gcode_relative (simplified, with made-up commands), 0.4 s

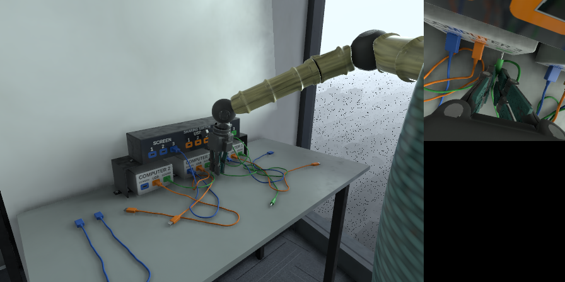R 844 -144 33, 17 3 -99, 14 -99 -1, 10. Camera 79 353 430, 81 -50 -30, -53 -85 -2

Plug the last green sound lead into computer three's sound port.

G91 G1 X7.1 Y0.3 Z0.0 A0.0 B0.0 C0.0 S0.0
